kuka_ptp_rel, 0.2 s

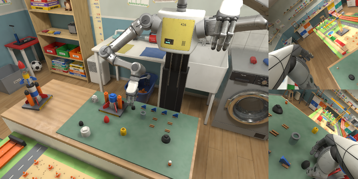R joints 32 50 -69 127 9 -82 84, 520 -166 70, 0 0 -100, 100 -1 0, 39, tips 14 23 134, 25 78 135, 7 78 135, -11 43 72. L joints 94 69 -51 110 83 -96 61, 631 238 596, 0 0 -100, -100 0 0, 104, tips 9 10 133, 25 -112 135, 7 -113 135, -11 -113 131. Torso joints 857. Base. Camera 1328 197 830, -74 -32 -59, -39 92 -1

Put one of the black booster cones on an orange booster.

R: PTP_REL {A1 -1.31, A2 -0.96, A3 -0.72, A4 -2.37, A5 -2.38, A6 1.79, A7 0.03}
L: PTP_REL {A1 -0.01, A2 0.04, A3 0.02, A4 0.07, A5 0.02, A6 0.00, A7 0.04}
